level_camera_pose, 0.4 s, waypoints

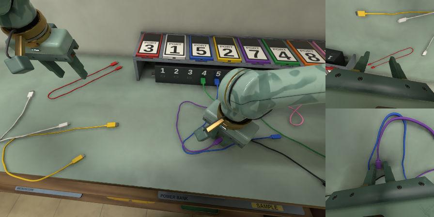R 164 396 204, 9 99 9, -69 -1 73, 21. L -244 258 325, 3 97 26, -100 0 10, 55. Base. Head 6 52. Camera 1229, 0 78 62, 100 0 0
R541599301509599509431499573021 L439564331503597526400500510055 B500500500 E500500

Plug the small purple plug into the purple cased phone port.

R539599299508599508431499573021 L439565331 E501500
